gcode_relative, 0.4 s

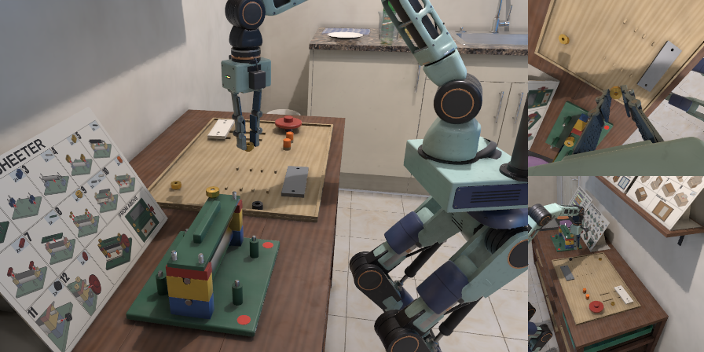R 547 34 166, 0 -1 -100, -85 -52 0, 24. Base. Camera 607 1027 548, -9 -90 -44, -99 10 -1

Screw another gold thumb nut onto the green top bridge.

G91 G1 X17.7 Y90.5 Z13.2 A0.0 B0.1 C26.3 S12.0
